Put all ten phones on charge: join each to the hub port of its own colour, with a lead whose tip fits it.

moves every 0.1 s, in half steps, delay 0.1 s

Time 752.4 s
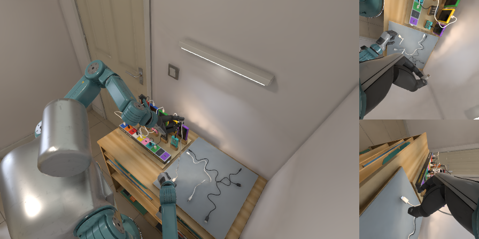C545 R512735371547578542434500575033t515514625i515579626m507543575e512708264 L518641391593500536498400507000t518464624i517443625m506455563e429613426

R529500499 L529500499 B489509500
R532500500 L531500498 B488510500
R533500499 L533500499 B488510501
R531500498 L530500500 B489510501
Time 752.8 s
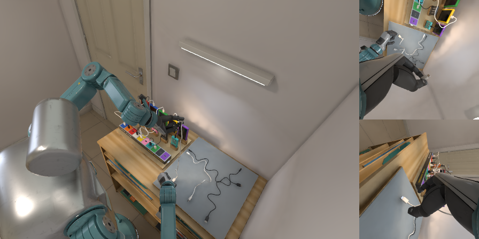C545 R512736371547578542434500575033t515514625i515579626m507543575e508706264 L517641391593500536498400507000t518464624i518443625m506455563e426615424

R533500499 L531500498 B489510500
R532500501 L533500499 B489510500
R529500499 L530500500 B489510500
R527500498 L526500500 B490509500
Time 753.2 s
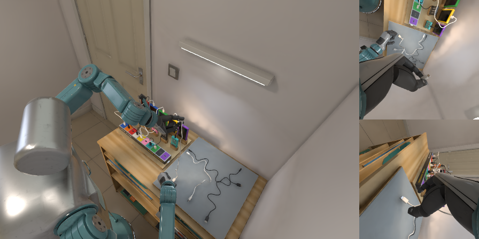C545 R512735371547578542434500575033t515514625i515579626m507543575e504703264 L518641391593500536498400507000t518464624i518443625m506455563e423616421

R526500500 L524500499 B491508500
R523500501 L524500499 B492507500
R520500500 L520500500 B493506500
R515500500 L515500500 B494505500
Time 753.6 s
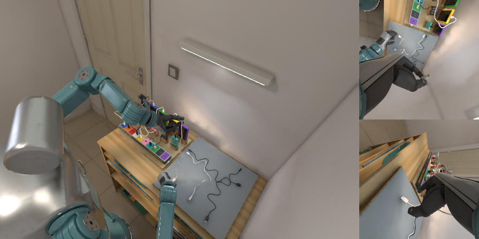C545 R512736371547578542434500575033t515514625i515579626m507543575e500701264 L517641391593500536498400507000t518464624i518443625m506455563e421617418

R513500499 L512500498 B495504500
L509500499 B497503500
R504500500
hold
